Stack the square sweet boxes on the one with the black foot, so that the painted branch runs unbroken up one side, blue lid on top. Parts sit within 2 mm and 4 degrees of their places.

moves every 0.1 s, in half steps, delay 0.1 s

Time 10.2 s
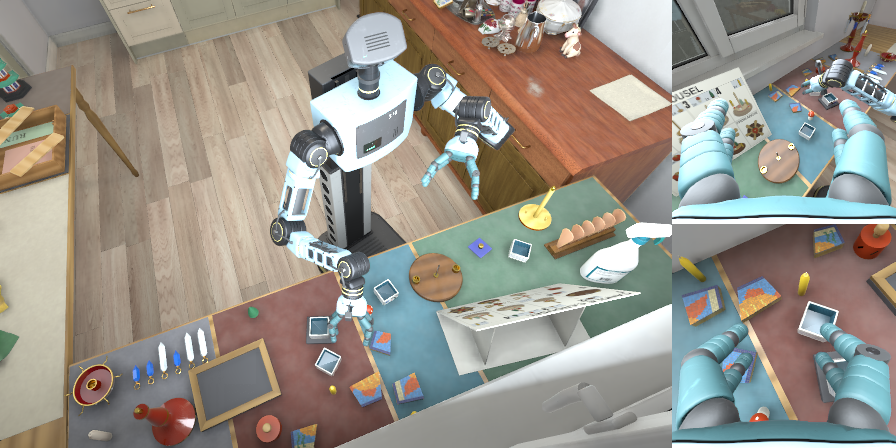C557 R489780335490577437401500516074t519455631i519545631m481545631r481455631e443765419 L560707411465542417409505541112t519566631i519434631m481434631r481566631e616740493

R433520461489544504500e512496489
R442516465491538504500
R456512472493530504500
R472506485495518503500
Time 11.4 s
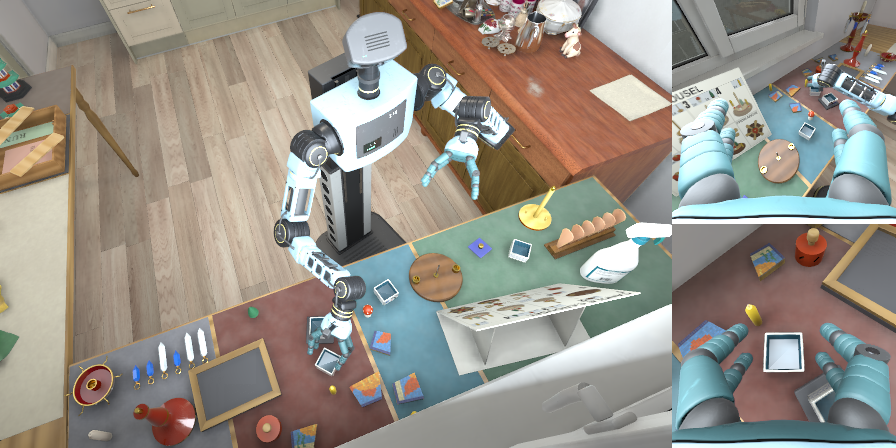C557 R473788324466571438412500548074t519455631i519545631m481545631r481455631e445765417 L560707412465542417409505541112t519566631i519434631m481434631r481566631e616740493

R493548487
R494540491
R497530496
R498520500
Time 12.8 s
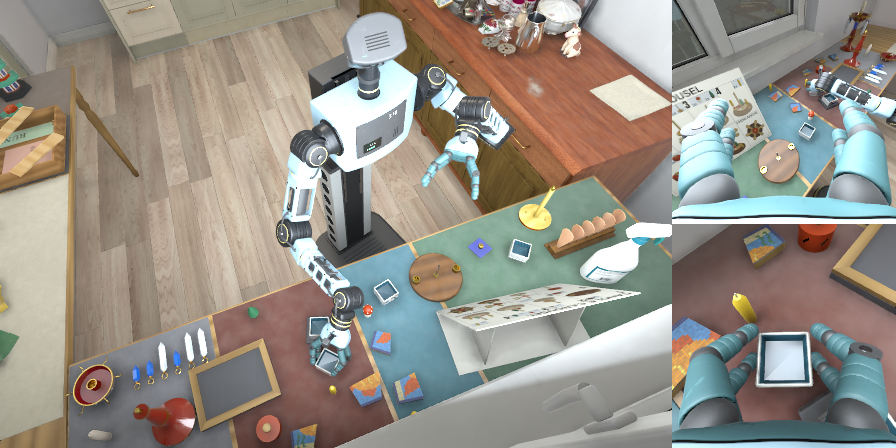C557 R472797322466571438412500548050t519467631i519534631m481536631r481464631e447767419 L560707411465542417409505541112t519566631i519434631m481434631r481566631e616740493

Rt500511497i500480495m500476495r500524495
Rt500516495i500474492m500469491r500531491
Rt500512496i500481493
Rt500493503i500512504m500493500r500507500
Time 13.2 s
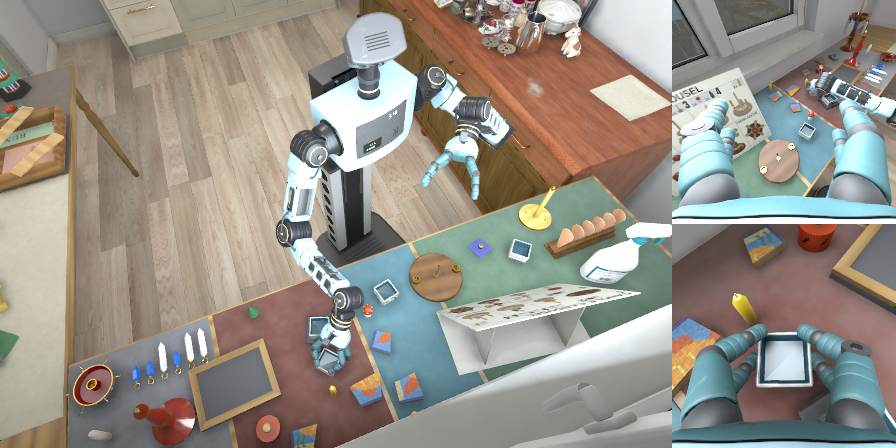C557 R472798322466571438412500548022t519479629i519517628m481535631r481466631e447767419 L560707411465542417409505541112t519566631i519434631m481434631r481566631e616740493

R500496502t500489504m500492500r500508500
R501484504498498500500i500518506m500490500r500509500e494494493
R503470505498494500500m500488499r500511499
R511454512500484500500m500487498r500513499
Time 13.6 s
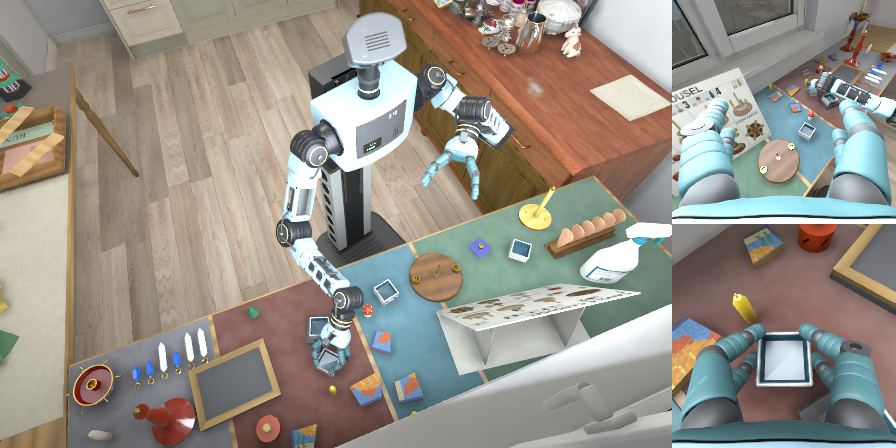C557 R472797322466571438412500548036t519473631i519525631m481536632r481465632e447767418 L560707411465542417409505541112t519566631i519434631m481434631r481566631e616740493

R519444521500474500500m500486498r500514498
R524444530500462500500m500485498r500515498
R530448535500456500500m500484497r500517498
R532456538500450500500m500482497r500518497e446486517
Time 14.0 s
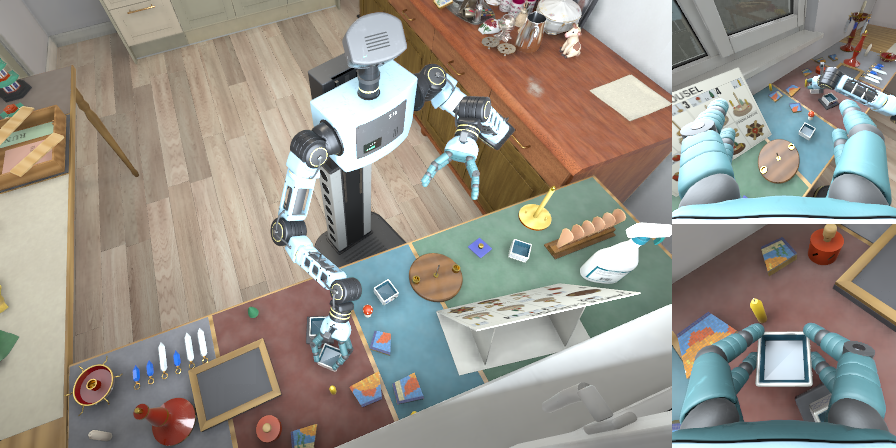C557 R475789324474571434407500536040t519472631i519528631m481535632r481465632e442765419 L560707411465542417409505541112t519566631i519434631m481434631r481566631e616740493

R535462540500450500500m500481496r500519497e446482517
R533468542500448500500m500480496r500520496
R533470542500448500500m500479496r500521496
R534474544500448500500m500478495r500522495
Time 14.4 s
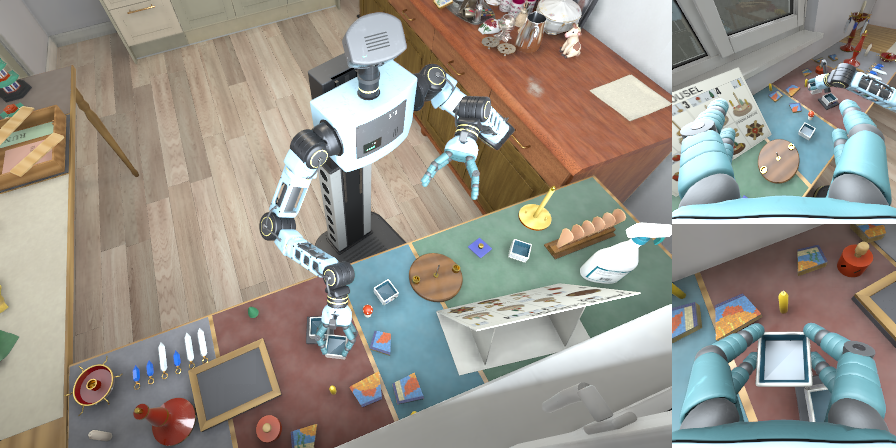C557 R480783330493571430400500509040t519472631i519528631m481535632r481465632e433763423 L560707411465542417409505541112t519566631i519434631m481434631r481566631e616740493

R534476544500448500500m500477495r500524495
R532478546500448500500m500476494r500525494
R532478546500448500500m500474494r500526494
R532480548500448500500m500473493r500527493e460472514
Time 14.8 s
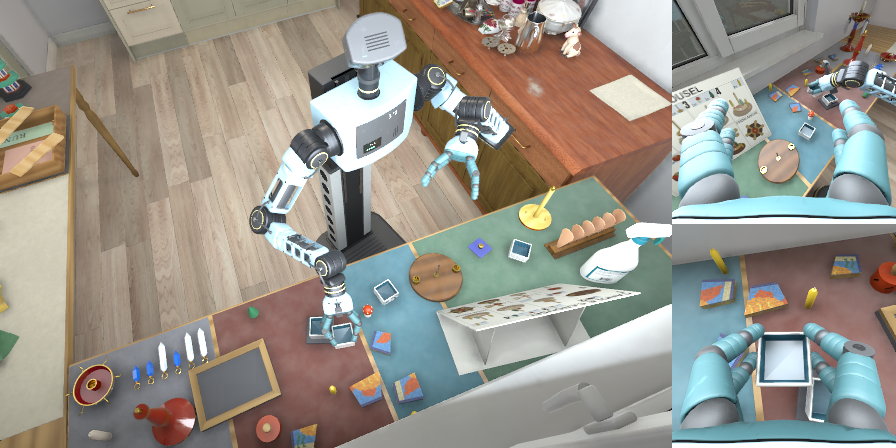C557 R486779337514571431402500480040t519472631i519528631m481535632r481465632e425760427 L560707411465542417409505541112t519566631i519434631m481434631r481566631e616740493

R532480548500450500500m500472493r500528493e462470512
R533480550500450500500m500471492r500529492
R531480551500448500500m500470492r500530492
R531478551500448500500m500469491r500531491
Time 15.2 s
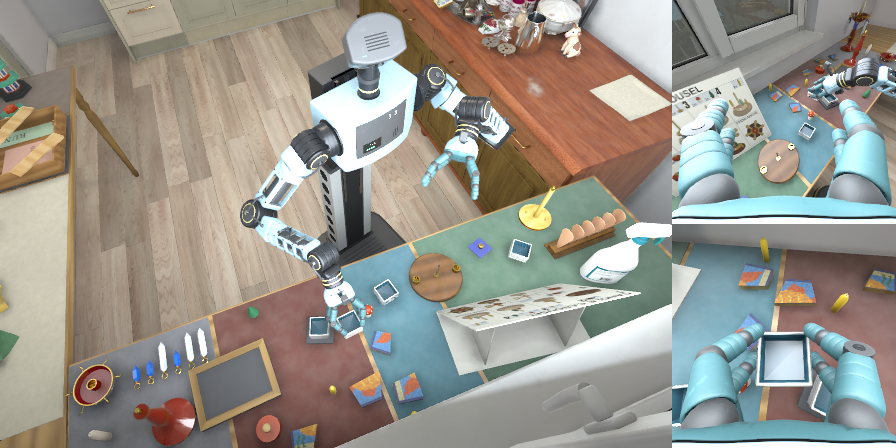C557 R492776345533571438412499453040t519472631i519528631m481534632r481465632e419756429 L560707411465542417409505541112t519566631i519434631m481434631r481566631e616740493

R531478551500448500500m500468491r500532491
R530478549500448500500m500467490r500533490
R530478549500448500500m500466489r500534489
R530478549500450500500r500535489
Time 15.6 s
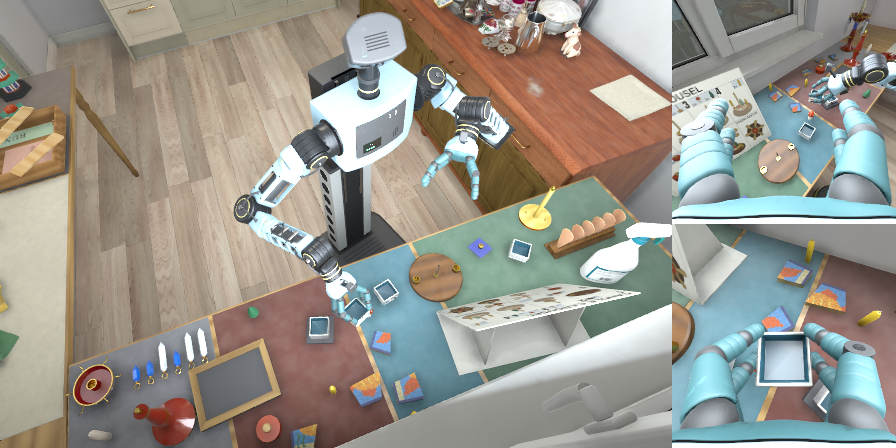C557 R498773353549571450429499429040t519472631i519528631m481534632r481465632e415752431 L560707411465542417409505541112t519566631i519434631m481434631r481566631e616740493

R530480547500452498500m500465488r500536488
R525484540500458498500m500464487r500537487
R521488530500466500500m500463487r500538487
R512492520500478500500m500462486r500539486
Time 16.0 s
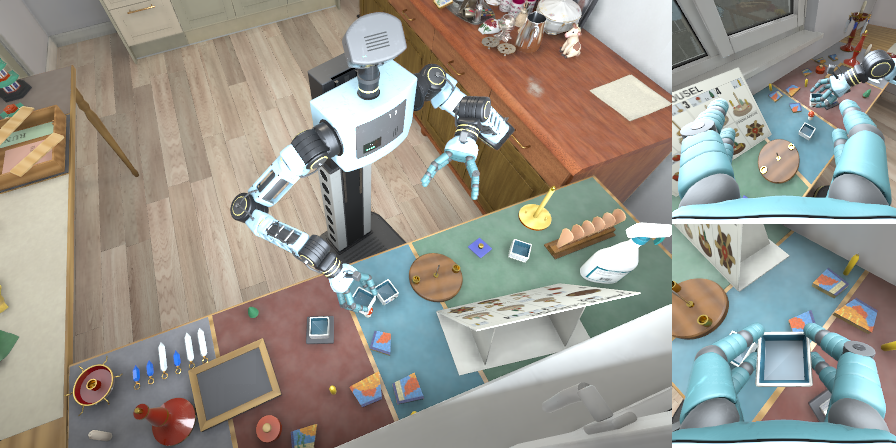C557 R503770361561571465451499413040t519472631i519528631m481534632r481466632e414749430 L560707411465542417409505541112t519566631i519434631m481434631r481566631e616740493

R507496513m500461486r500540485
Rm500460485
Rr500541485
Rm500459484r500542484
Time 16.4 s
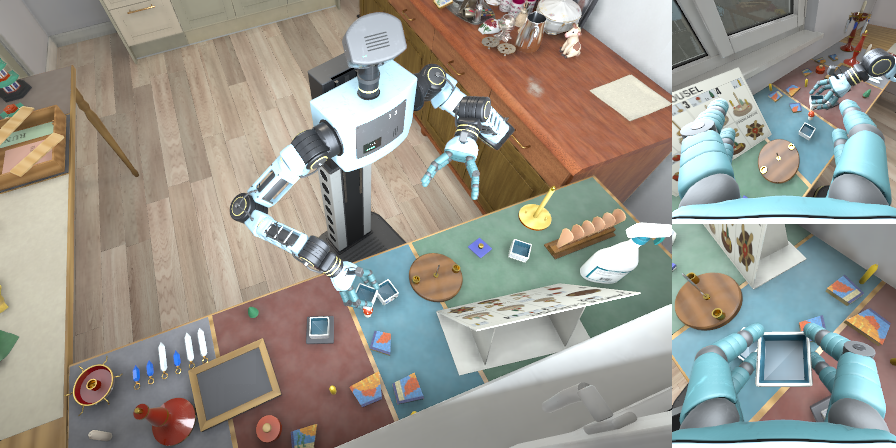C557 R504769363564571471460499408040t519472631i519528631m481534632r481466632e414748429 L560707411465542417409505541112t519566631i519434631m481434631r481566631e616740493

Rm500458484
Rr500543484 B499497500
Rm500457483r500543483 B497490500
Rr500544483 B495479500
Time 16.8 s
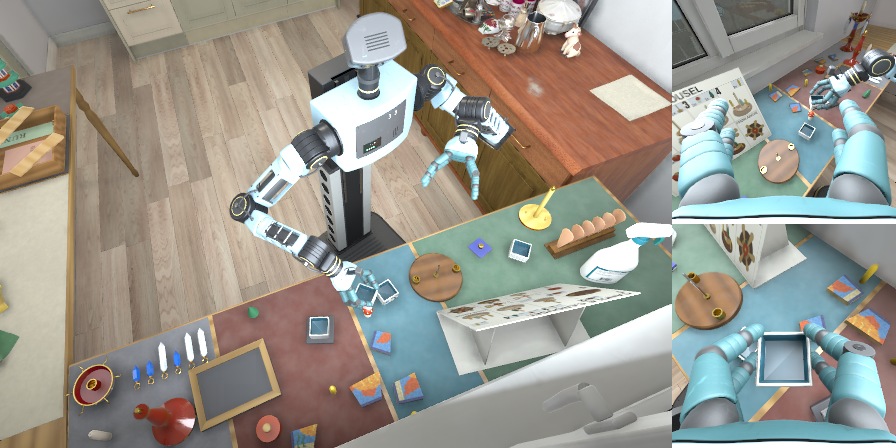C557 R504769363564571471460499408040t519472631i519528631m481534632r481466632e413748429 L560707411465542416409505541112t519566631i519434631m481434631r481566631e615740493

Rm500456483 B492469500
B489459500
B487451500
B485446500
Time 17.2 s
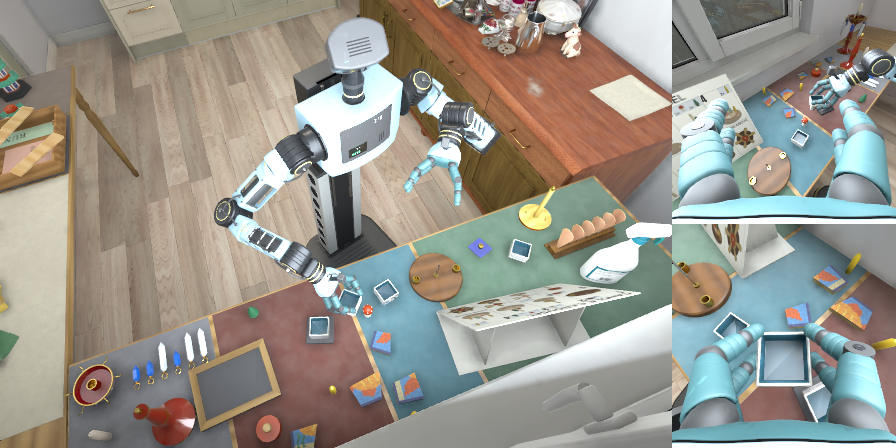C557 R490769358564571471460499408040t519472631i519528631m481534632r481466632e401749424 L546707406465542416409505541112t519566631i519434631m481434631r481566631e603740488

B484443500
B484441500
B485442500
B486445500
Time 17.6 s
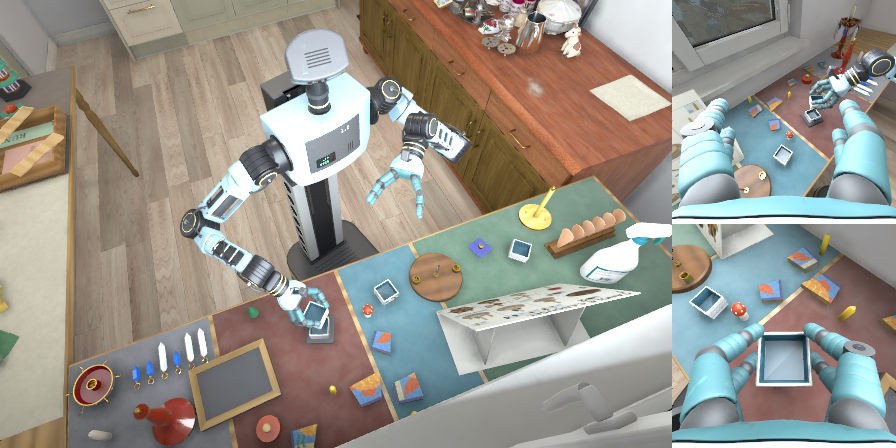C557 R464769348564571471460499408040t519472631i519528631m481534632r481466632e377748415 L520707397465542416409505541112t519566631i519434631m481434631r481566631e579740480

B487450500
B488456500
B490465500
B493475500
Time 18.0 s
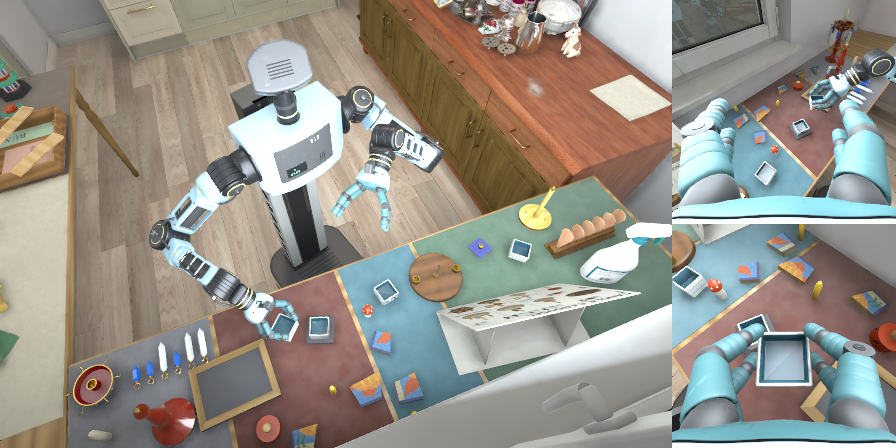C557 R444770340565571471460500408040t519472631i519528631m481534632r481466632e355748407 L499707389465543417409505541112t519566631i519434631m481434631r481566631e557741472

B496486500
hold
hold
hold
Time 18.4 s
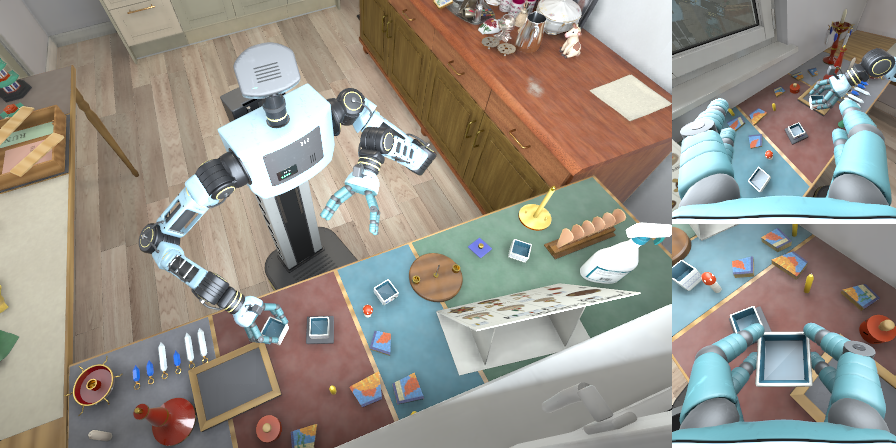C557 R439769339564571471460499408040t519472631i519528631m481534632r481466632e348748404 L495707387465542416409505541112t519566631i519434631m481434631r481566631e550741469

hold
L492498502
hold
hold
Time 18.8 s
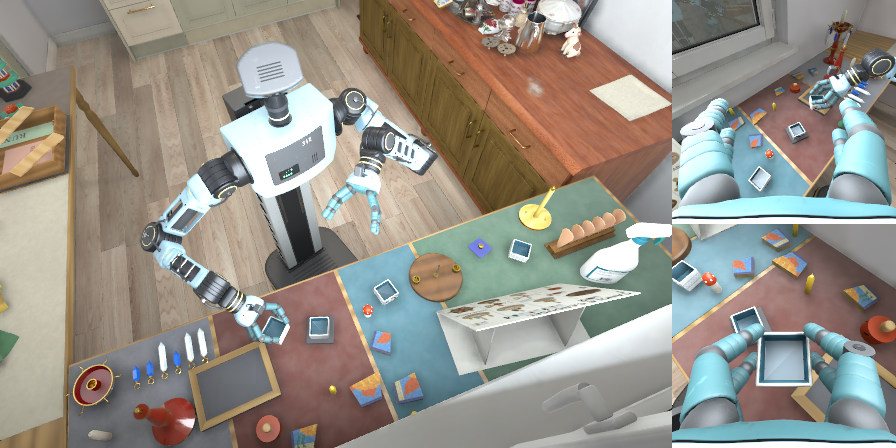C557 R439769339564571471460499408040t519472631i519528631m481534632r481466632e348748405 L495707387465543417409505541112t519566631i519434631m481434631r481566631e550740469

hold
R506506511500492500500
R510514518500482500500
R516526529500470500500
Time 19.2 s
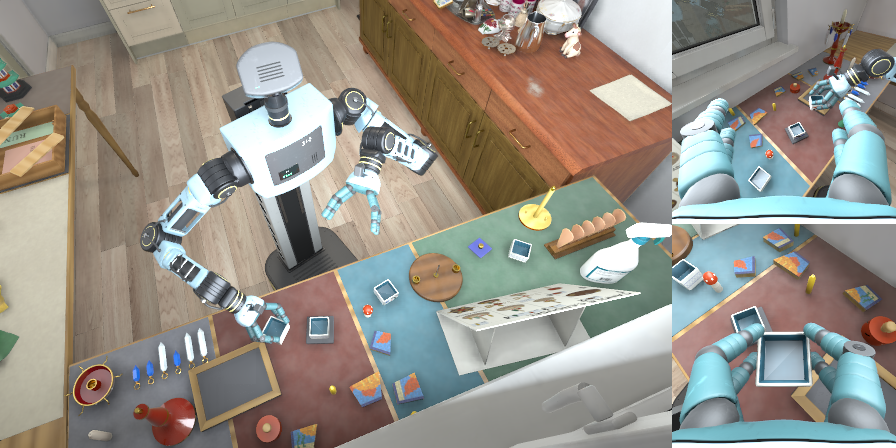C557 R439770339565571473462499408040t519472631i519528631m481534632r481466632e348748405 L495707387465542416409505541112t519566631i519434631m481434631r481566631e550740469

R524534536500460500500
R527540541500456500500
R527540541500456500500
R524534536500460500500
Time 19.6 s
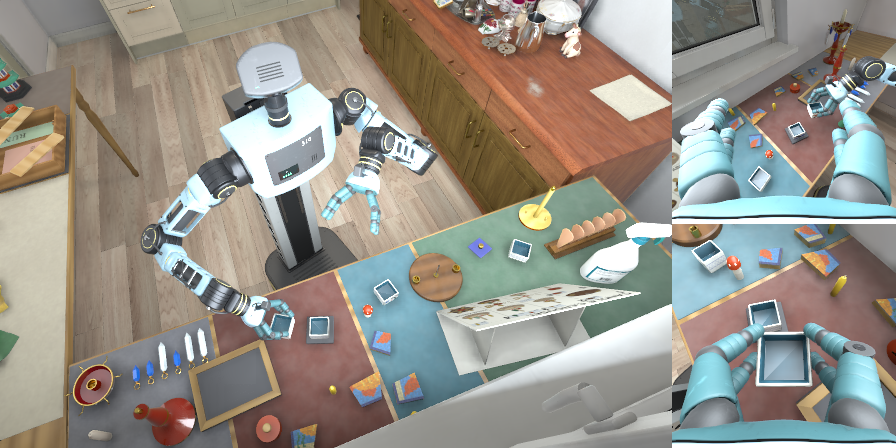C557 R443776345569571487482499402040t519472631i519528631m481534632r481466632e349749403 L495707387465543416409505541112t519566631i519434631m481434631r481566631e550740469

R519526531500468500500
R510516520500480500500
hold
hold
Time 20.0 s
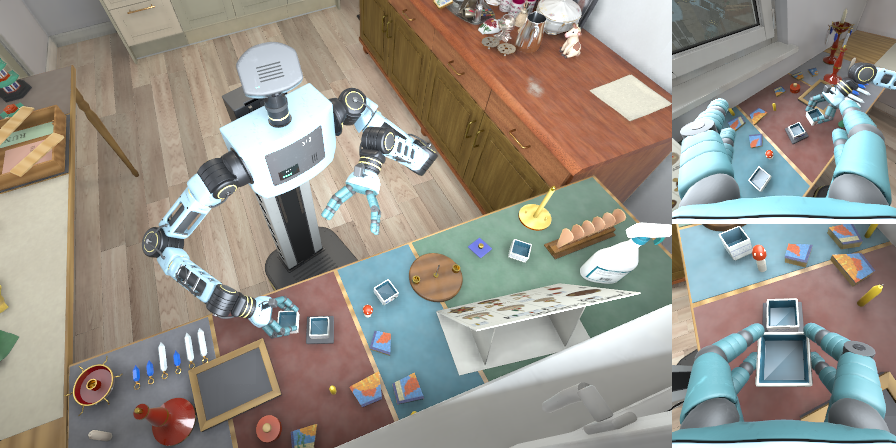C557 R446780350570571499499499400040t519472631i519528631m481534632r481466632e351749401 L495707387465543417409505541112t519566631i519434631m481434631r481566631e550740469

hold
hold
R519500502500500502500
R539500502499500504500
R568500502495500507500
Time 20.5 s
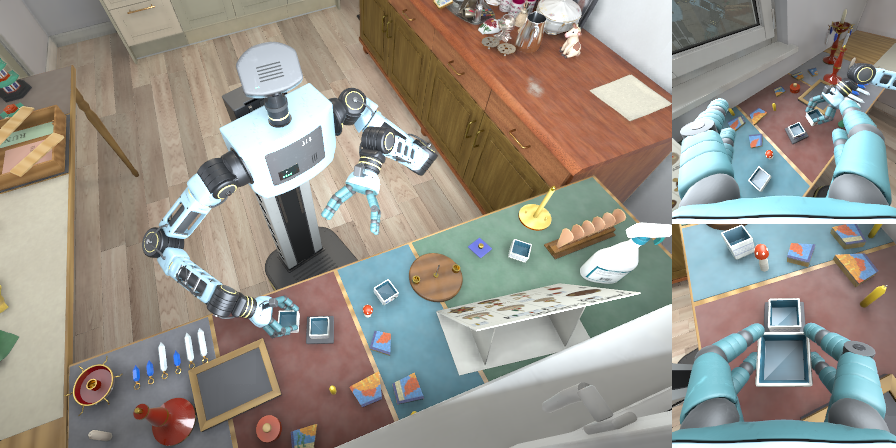C557 R447781350570571500500500400040t519472631i519528631m481534632r481466632e351749401 L495707387465542416409505541112t519566631i519434631m481434631r481566631e550740469

R591502504493498507500
R599506504493498507500
R595508505493498507500
R570512504
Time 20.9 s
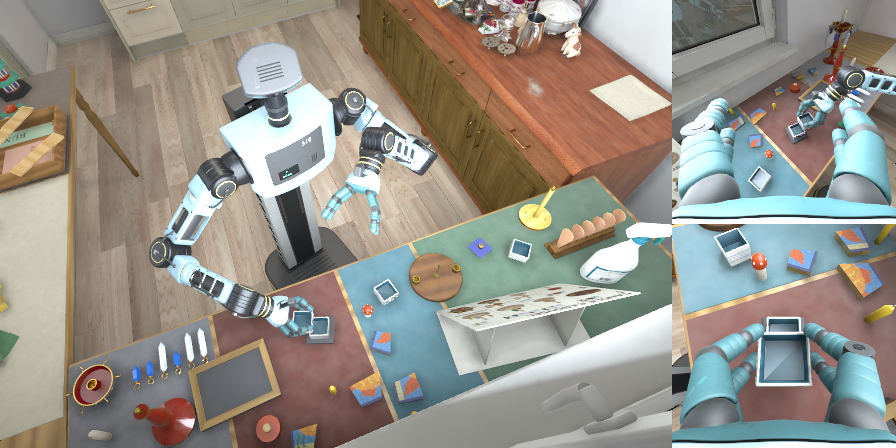C557 R459782350567574499501497400040t519472631i519528631m481534632r481466632e359751393 L495707387465543416409505541112t519566631i519434631m481434631r481566631e550740469

R544512505
R519514504
R507514505
R502512502
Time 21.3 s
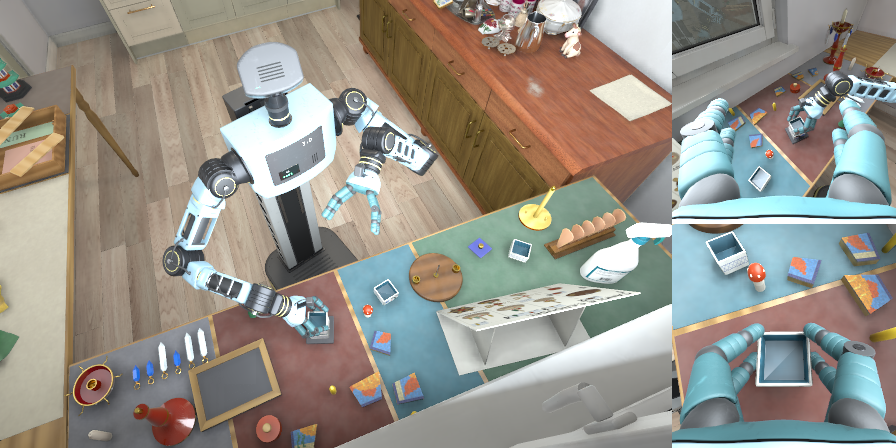C557 R469784350565576498501496400040t519472631i519528631m481534632r481466632e367755389 L495707387465542416409505541112t519566631i519434631m481434631r481566631e550740469

R500510502
R501508504
R501506504502500500500
R498508502507500494500
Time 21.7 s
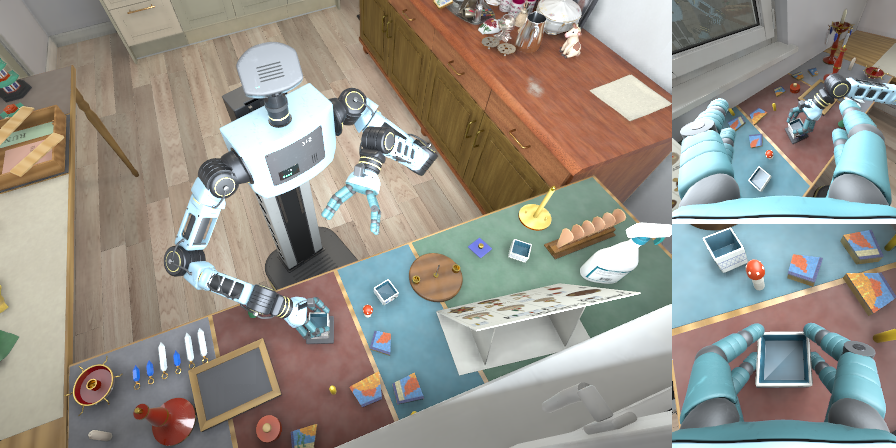C557 R469786350566575497501496400040t519472631i519528631m481534632r481466632e367755390 L495707387465542416409505541112t519566631i519434631m481434631r481566631e550740469

R496510499510500490500
hold
hold
hold
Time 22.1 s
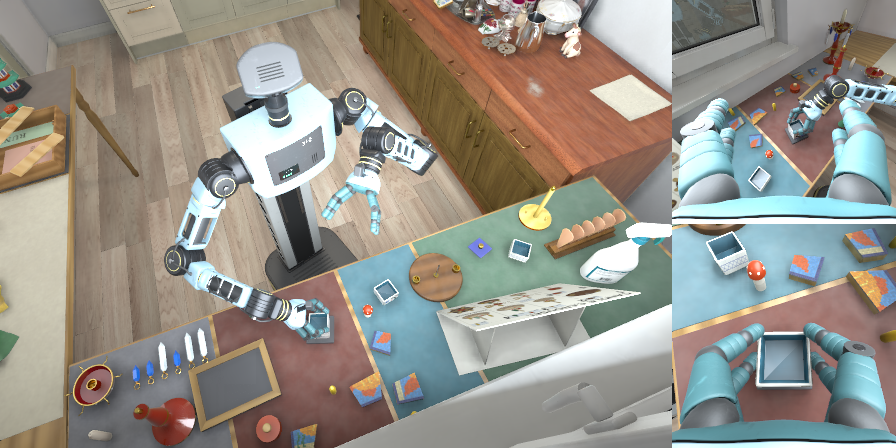C557 R469788350569573501501500400040t519472631i519528631m481534632r481466632e367756391 L495707387465542417409505541112t519566631i519434631m481434631r481566631e550740469

hold
Rt500492500i500508500m500462486r500538486
Rt500480500i500520500m500473493r500527493
Rt500475500i500525500m500482498r500519498
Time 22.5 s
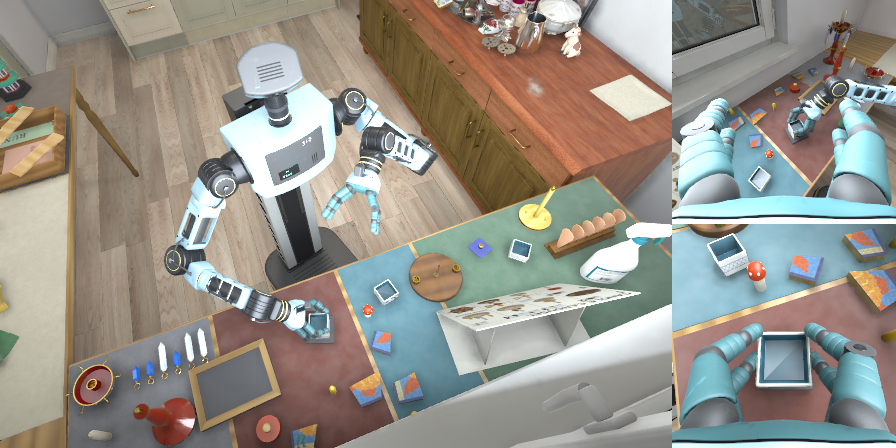C557 R468788350569572501501500400047t519468631i519531631m481534632r481466632e367756391 L495707387465542416409505541112t519566631i519434631m481434631r481566631e550740469

Rm500485499r500515499
Rm500489500r500512500
Rm500492500r500508500
R500502502m500495501r500504501
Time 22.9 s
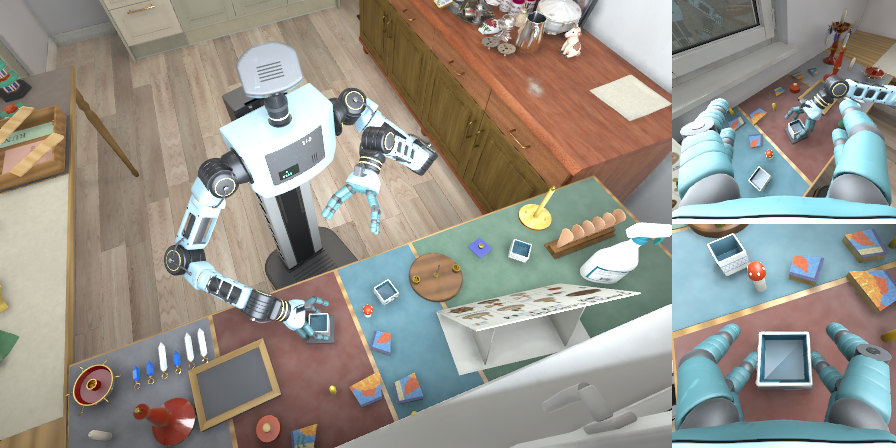C557 R468788350569572501501500400091t519446631i519553631m481536633r481465633e367756391 L495707387465542416409505541112t519566631i519434631m481434631r481566631e550740469

Rm500499501r500501501
Rm500502501r500497501
Rm500506500r500494500
Rm500509499r500491499
Rm500513498r500487498
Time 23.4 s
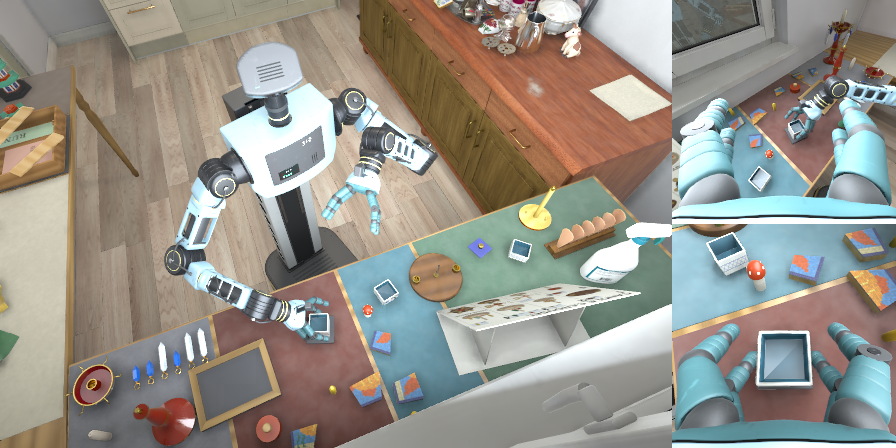C557 R468788350569572501501500400091t519446631i519554631m481538634r481462634e367756391 L495707387465542417409505541112t519566631i519434631m481434631r481566631e550740469

Rm500513498r500487498
Rm500510498r500490498
hold
hold
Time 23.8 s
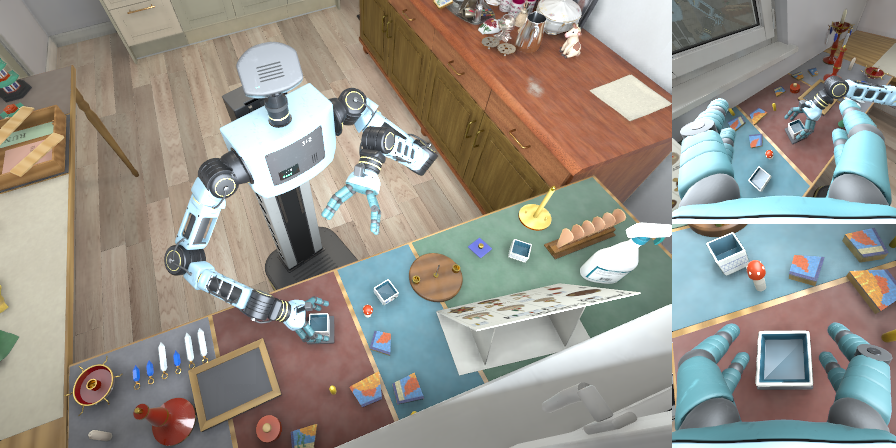C557 R468788350569572501501500400091t519446631i519554631m481551632r481449632e367756391 L495707387465542416409505541112t519566631i519434631m481434631r481566631e550740469

R498492502t500505500i500496500m500496500r500504500 L515502521502498500500
R498484502m500495500 L533508540504494499500
R501470504t500505500i500496500m500495500r500505500 L560516563506492499500
R506458507500498500500t500505500i500496500m500495500r500505500 L579526578506492499500
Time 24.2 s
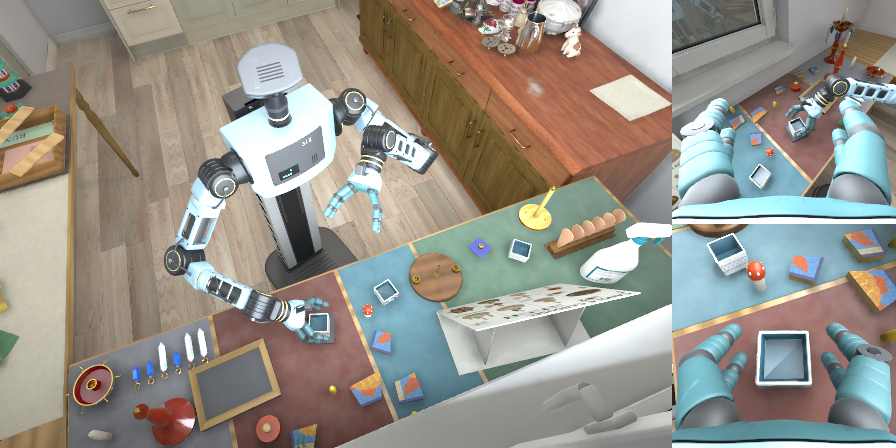C557 R468787349569572501501500400086t519449631i519552631m481551631r481449631e367756391 L497707390466543416408505540112t519566631i519434631m481434631r481566631e552741471

R518454510500494500500t500504500i500496500m500496500r500504500 L591534585508492498500e527528619
R531454514500490498500i500496500 L598540588508492498500e516530629
R547464519500486498500t500503500i500496500m500495500r500505500 L597544586508492498500e503528632
R556474523500484498500t500509500i500487500m500486500r500514500 L597546586508492498500e491528637
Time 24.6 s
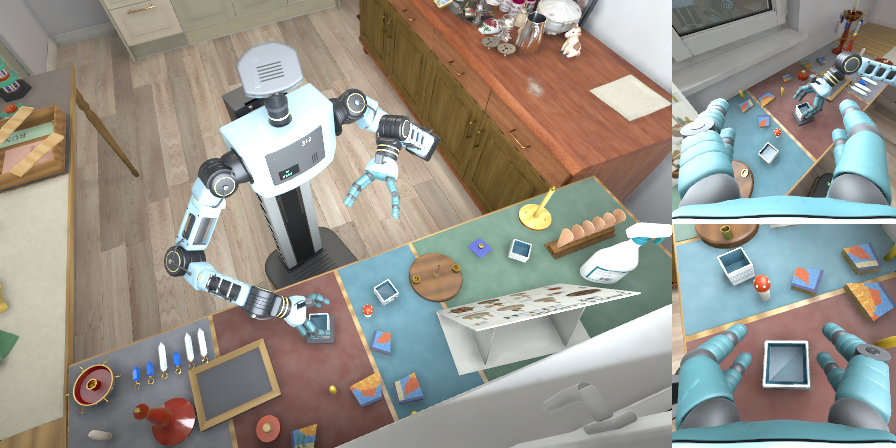C557 R471781351569572503504500400077t519454631i519547631m481546631r481454631e368755388 L511712402470546416407504535112t519566631i519434631m481434631r481566631e556745489

R560484524500482498500t500501500i500499500m500499500r500501500 L595548586508492498500e478528631
R561492528500482498500t500498500m500503500r500497500 L594550589509492496500e463534618
R560496533500480498500 L588552592509490496500e449542600
R558500535500480500500 L583552595510490498500e439548582
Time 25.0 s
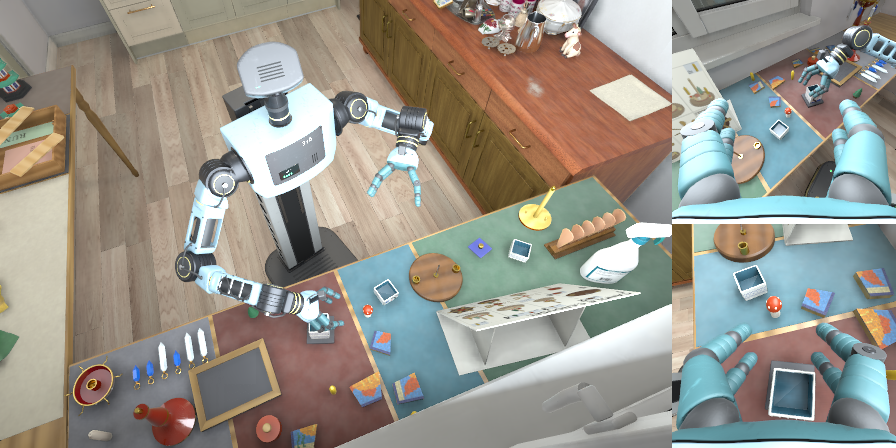C557 R480778354569572509513500401069t519457631i519543631m481541631r481459631e377757385 L527720416474549417405503531112t519566631i519434631m481434631r481566631e553750511

R556504535500480500500 L576552601512488498500e433552569
R556504535500482500500 L569550608512486498500
R555506538500482498500 L563546616514484497500
R555506538500482498500 L556538621514482497500
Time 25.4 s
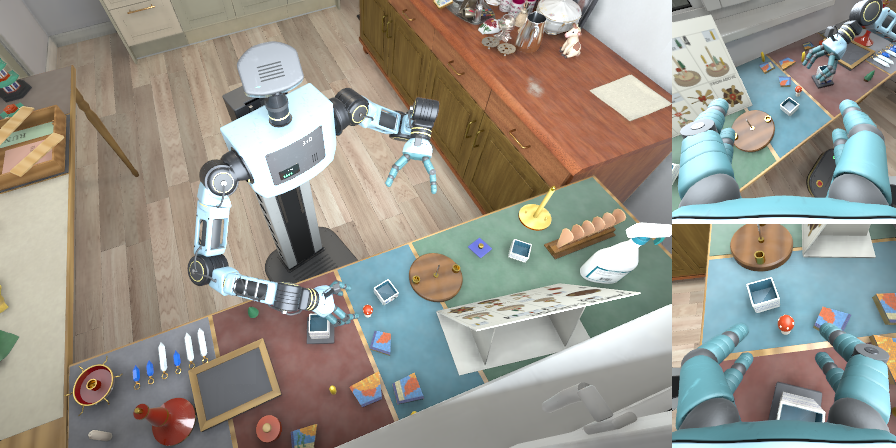C557 R490778360568572517524501403074t519455631i519545631m481545631r481455631e386759383 L540728432479553418403502526112t519566631i519434631m481434631r481566631e542759523

R553510540500482498500 L552524624514480499500e445516550
R555510538500482500500 L553508626514478499500e459490568
R555510538500482500500 L558490621514478499500e477460584
R556510535500482500500 L565474615514476499500e492444581
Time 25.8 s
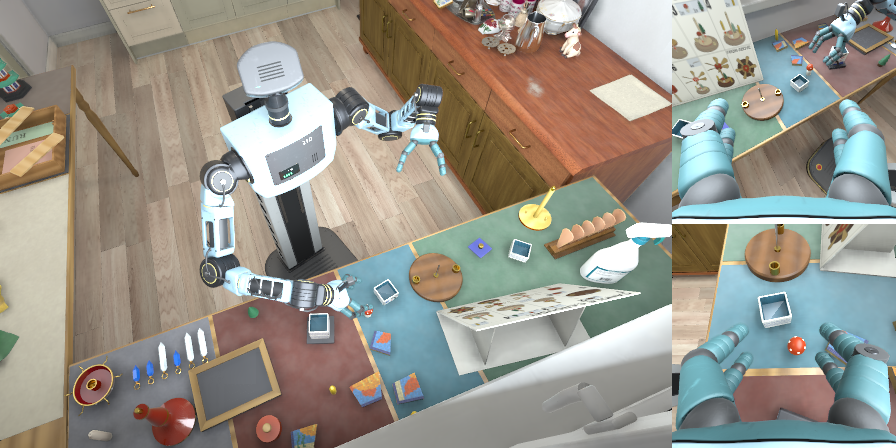C557 R499780366566571524534500406074t519455631i519545631m481545631r481455631e395760383 L550733452488559420401502515112t519566631i519434631m481434631r481566631e531764531

R556510535500484498500 L572464610514476499500e499432576
R556510533500484498500 L579460604513476501500e502428569
R556512533500484498500 L582466600513478501500e501430563
R553512530500486498500 L581474596511480502500e498438551
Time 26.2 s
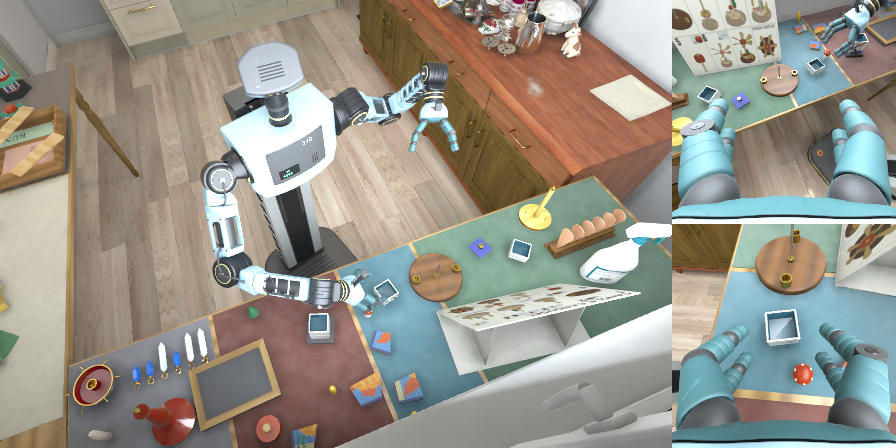C557 R509782372563571531544501410074t519455631i519545631m481545631r481455631e405760383 L562729470499565424400501502112t519566631i519434631m481434631r481566631e530754544

R544512528500488498500 L568484584510484500500e494450540
R535508521500490498500 L555494566506486501500e488462533
R519504514 L533498542e490474522
L515500521
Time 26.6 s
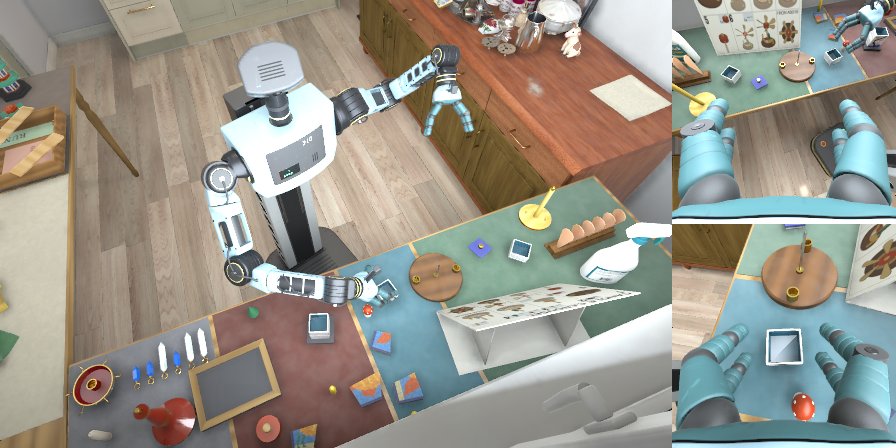C557 R517784377561571536550500414074t519455631i519545631m481545631r481455631e413759384 L574726484505569427400499493112t519566631i519434631m481434631r481566631e529745551

hold
hold
hold
hold
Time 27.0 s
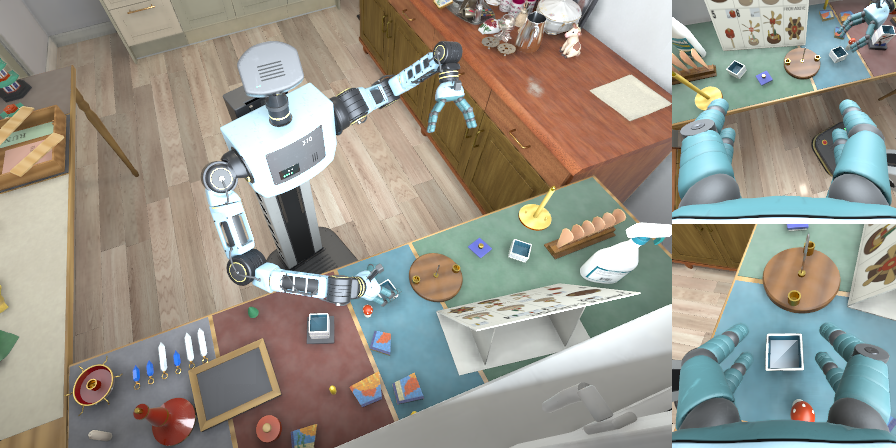C557 R518784378561570537551500414074t519455631i519545631m481545631r481455631e414759384 L576726487506569428400500491112t519566631i519434631m481434631r481566631e528744553

L496498503
R498500498
hold
R496498499
L496498501
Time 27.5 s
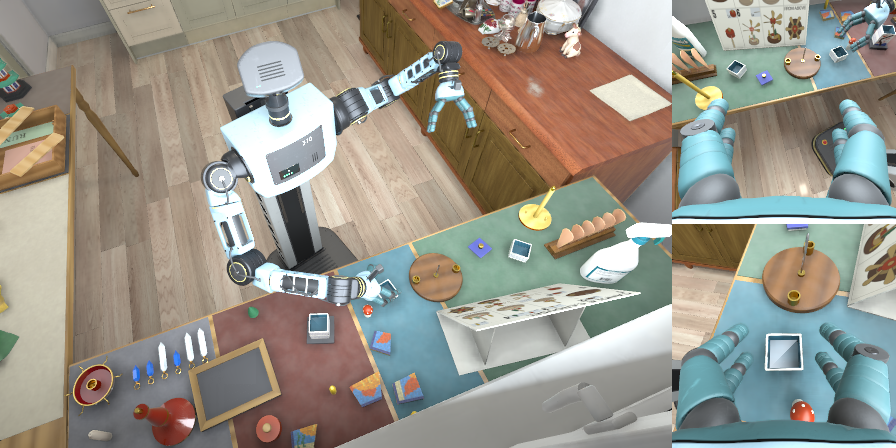C557 R518784378561570537551500414074t519455631i519545631m481545631r481455631e414759384 L576726487506569428400499491112t519566631i519434631m481434631r481566631e528744553

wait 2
R503516504
R507532507
R513548512
R513554512
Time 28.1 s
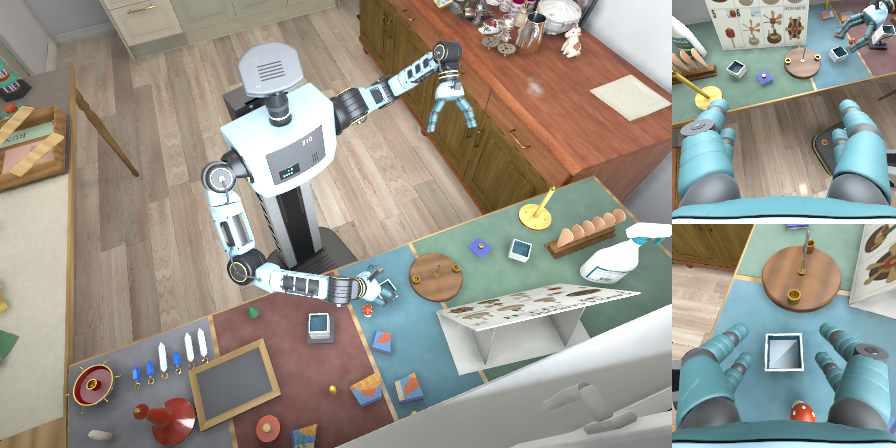C557 R519786378561570537552500414074t519455631i519545631m481545631r481455631e415760385 L576726487506569428400500491112t519566631i519434631m481434631r481566631e528744553

R512552510
R507544507
R503532504
R500520502
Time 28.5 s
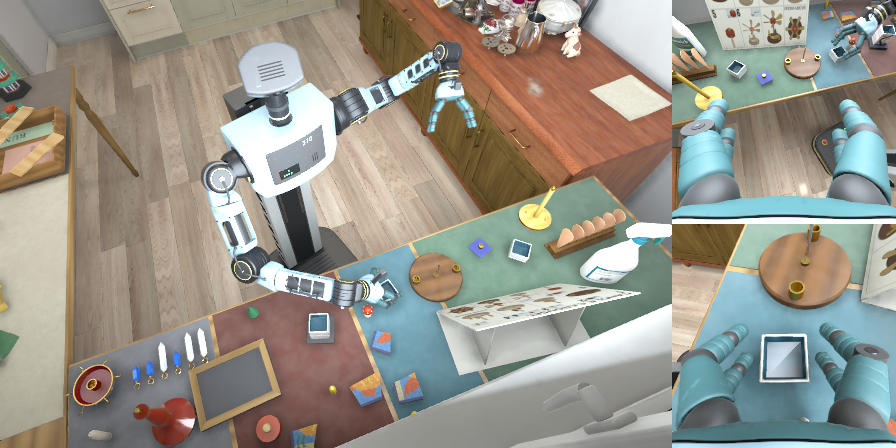C557 R521795380561570537552500414074t519455631i519545631m481545631r481455631e417762387 L576726487506569428400499491112t519566631i519434631m481434631r481566631e528744553

R498512502
hold
hold
hold
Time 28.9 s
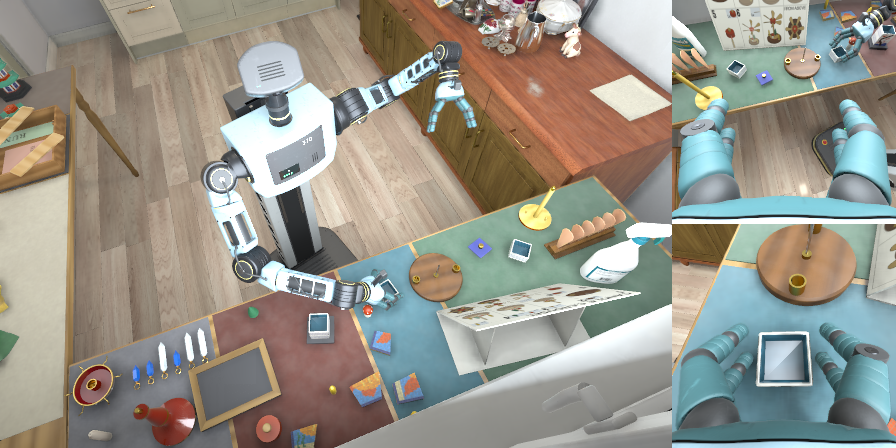C557 R522798380561570537552500414074t519455631i519545631m481545631r481455631e417762388 L576726487506569428400500491112t519566631i519434631m481434631r481566631e528744553

R498498500
hold
Rt500512500i500489500m500488500r500511500
hold
Rt500512500i500489500m500489500r500511500
Rt500505500i500489500m500490500r500510500
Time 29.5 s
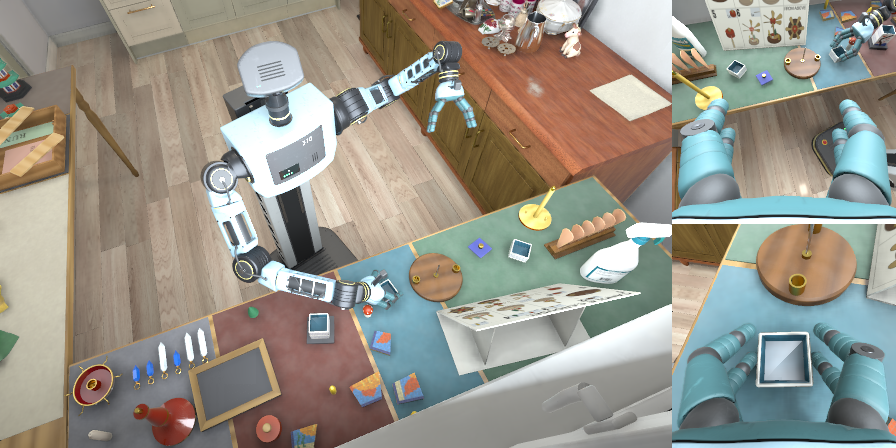C557 R522798380561570537551500414056t519465631i519537631m481537631r481463631e417762388 L576726487506569428400499491112t519566631i519434631m481434631r481566631e528744553

Rt500505500i500495500m500500499r500499500
Rt500504500i500495500m500501500
Rt500504499i500494499m500492499r500508499
Rt500510498i500484496m500481497r500520497
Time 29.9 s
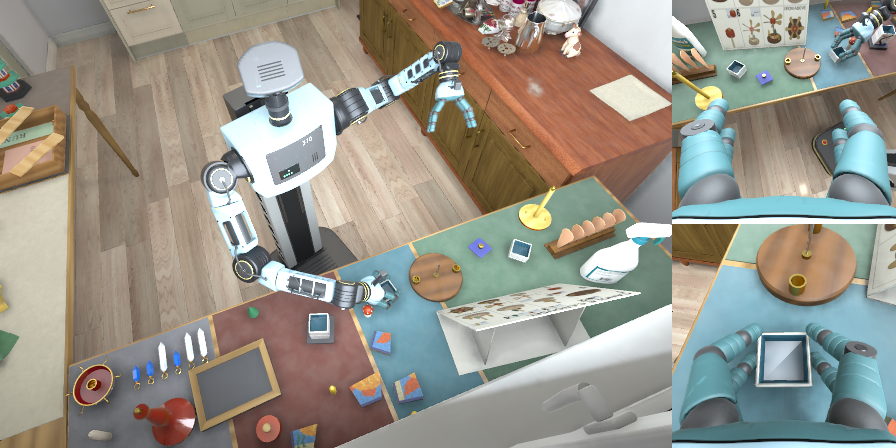C557 R522798380561570537551500414043t519471631i519530632m481537631r481463632e417762388 L576726487506569428400499491112t519566631i519434631m481434631r481566631e528744553

Rt500516495i500475491m500470492r500530492
Rt500516495i500476491m500468491r500532491
R496492501500498500500t500493502i500510503m500493500r500507500
R492478502m500492500r500508500
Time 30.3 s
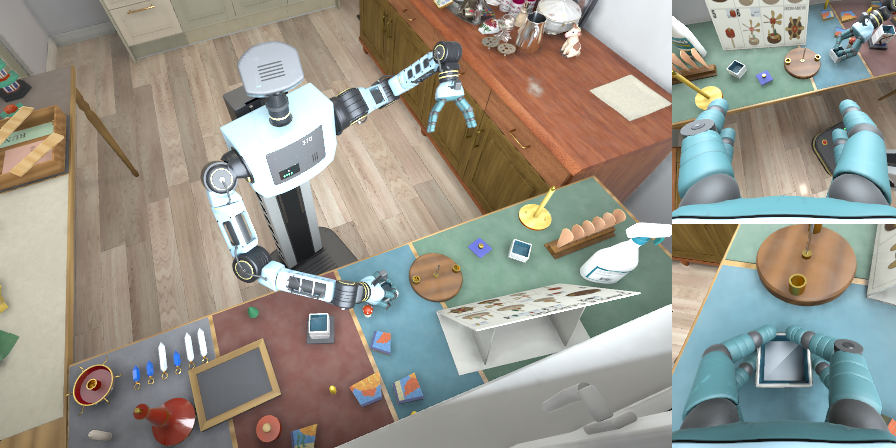C557 R522798380561570537552500414005t519486627i519507624m481534631r481465631e417762388 L576726487506569428400499491112t519566631i519434631m481434631r481566631e528744553

R482458504500494500500i500520506m500491500r500510499
R462438506500490500500m500489499r500512499
R437424511500482500500m500487498r500513498
R411418516500474500500m500486498r500515498
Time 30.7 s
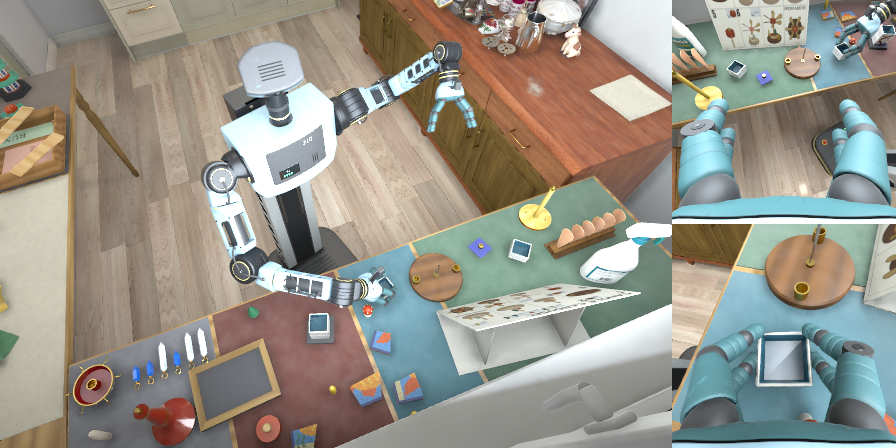C557 R518791380559571539555500416038t519472631i519527631m481535632r481465632e415761386 L576726487506569428400499491112t519566631i519434631m481434631r481566631e528744553

R393418524500468500500m500485498r500516498
R383420528500464500500m500483497r500517497
R378424533500460502500m500482497r500518497
R377426538502460502500m500481497r500519496
